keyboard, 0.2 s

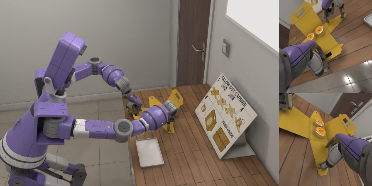R 133 1049 1279, 0 100 0, 25 0 97, 45, tips 15 7 125, 15 90 126, 6 44 73, -10 40 65. L -86 1026 1368, -27 96 -8, -92 -28 -26, 2, tips 18 -34 106, 19 -58 108, 7 -44 63, -10 -43 56. Base. Camera 1065, -2 54 84, 100 4 0

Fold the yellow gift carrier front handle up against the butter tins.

R> z4 L> d7 r18 w2 k2 j8 x2
